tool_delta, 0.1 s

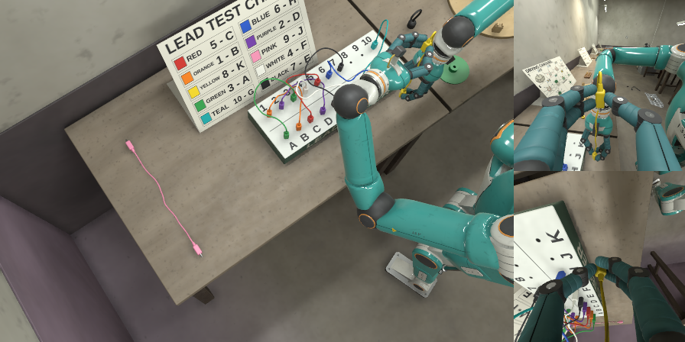R 404 1251 656, -28 95 -15, 44 -1 -90, 3, tips 0 -12 145, 12 2 145, -12 13 147. L 365 979 620, 75 14 64, 65 0 -76, 9, tips 0 15 145, 12 -11 147, -12 -11 147. Base. Camera 1351, 0 95 32, 100 0 0

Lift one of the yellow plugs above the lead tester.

R500500500500500500497t500509495i500495497m500489495 L500500500500500500491t500490496i500510496m500507497 B500500500
